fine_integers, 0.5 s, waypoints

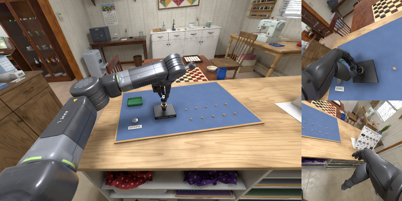R 428 -264 300, 0 0 -100, 100 0 0, 96, tips 15 -12 123, 21 106 124, 4 106 125, -13 107 122, -28 104 102. L 623 286 131, 1 -1 -100, -54 -84 0, 19, tips 15 -30 124, 24 -63 125, 6 -65 125, -10 -43 57, -22 -41 52. Base. Head 31 29. Camera 160 53 492, 66 46 -60, 52 -85 -8
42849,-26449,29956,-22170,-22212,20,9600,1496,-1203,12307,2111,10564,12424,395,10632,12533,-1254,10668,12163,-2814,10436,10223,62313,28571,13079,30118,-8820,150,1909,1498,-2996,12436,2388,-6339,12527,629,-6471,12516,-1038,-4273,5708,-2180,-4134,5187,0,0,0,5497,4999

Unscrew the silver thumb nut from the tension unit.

42862,-26417,29967,-22165,-22212,13,9600,1492,-1200,12307,2112,10562,12425,393,10631,12533,-1256,10666,12164,-2816,10434,10224,62252,28648,12970,27282,-15473,-31,2351,1450,-2700,12459,2384,-6541,12529,630,-6710,12528,-1039,-4178,5714,-2143,-4146,5201,3,3,4,5490,4996
